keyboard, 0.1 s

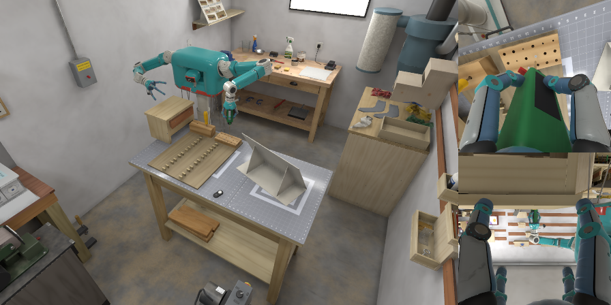R -528 896 1834, 83 29 -48, 54 -67 52, 126, tips 0 -73 123, 73 0 123, 0 73 124, -73 0 123. L 5 936 1523, -1 100 0, 100 1 -3, 36, tips 0 24 121, 25 0 122, 0 -25 121, -24 0 121. Base. Camera 2123, 0 63 77, 100 0 0

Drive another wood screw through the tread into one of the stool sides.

L> f8 w1 x14
